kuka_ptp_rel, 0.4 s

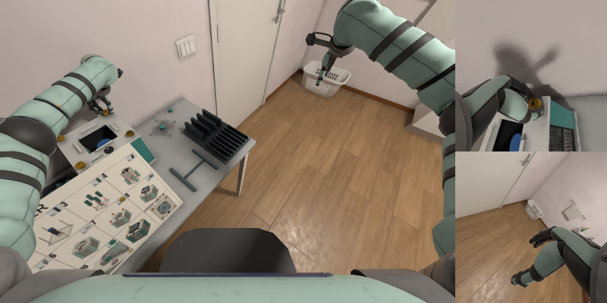R joints 79 59 -55 79 90 -108 99, 621 -323 324, -3 0 -100, 84 -54 -3, 69, tips 12 -2 104, 18 80 105, 3 80 105. L joints 67 51 -52 49 78 -116 136, 598 488 192, 0 0 -100, 0 -100 0, 18, tips 14 -24 104, 18 -56 105, 3 -55 105. Torso joints 308. Base. Head 0 52. Camera 104 -1 622, 57 0 -82, 0 -100 0

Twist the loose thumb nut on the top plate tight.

R: PTP_REL {A1 0.03, A2 -0.14, A3 0.03, A4 -0.39, A5 -0.09, A6 0.15, A7 -0.31}
R: GRIP(68.6)
L: PTP_REL {A1 -9.28, A2 14.10, A3 1.31, A4 19.93, A5 -5.31, A6 31.48, A7 -43.90}
L: GRIP(3.0)
L: SET_thumb({thumb_x 0.1, thumb_y -5.9, thumb_z -3.5})
L: SET_index({index_x -0.4, index_y 3.3, index_z -1.7})
L: SET_middle({middle_x 0.2, middle_y 1.6, middle_z -0.7})
